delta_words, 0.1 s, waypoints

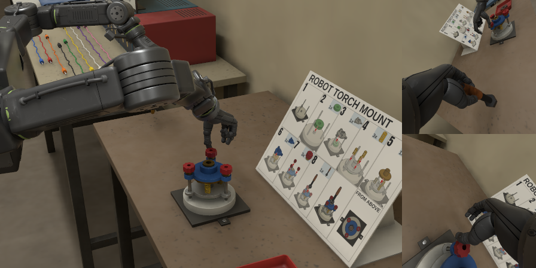R 31 594 1099, 0 100 0, 71 0 70, 40, tips 18 14 104, 20 67 106, 6 67 105, -9 34 56, -18 33 50. L -161 526 1408, 0 100 0, -90 0 43, 15, tips 12 -24 104, 18 -52 106, 4 -51 105, -10 -45 102, -23 -46 92. Base. Camera 715, -1 46 89, 100 2 0

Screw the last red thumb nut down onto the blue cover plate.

R right 14 up 1 near 7 cw 1 close 2t496501500i500500500m500500500r500500500l500500500 L left 1 up 1 near 2 tipaway 0 close 14t504485496i499513495m500502499r500500500l500500500 B500500500
